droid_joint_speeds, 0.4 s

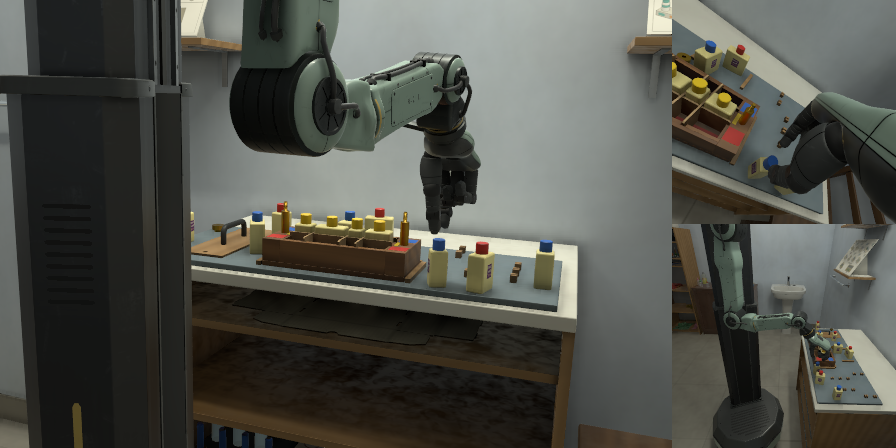R joints -56 -8 111 5 -66 -8, 296 384 126, 0 1 -100, 45 89 1, 18, tips 20 30 148, 20 83 150, 8 52 89, -14 48 80. Torso joints 808. Base. Camera 113 -706 327, 1 98 -19, 100 0 3

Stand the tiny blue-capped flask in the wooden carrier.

[-0.04, -0.02, -0.18, -0.09, 0.20, 0.15, 0.84, 0.000, 0.000, 0.000, 0.000, 0.000, 0.000, 0.000, 0.000, 0.000, 0.000, 0.000, 0.000, 0.000, 0.000, 0.000, 0.000]
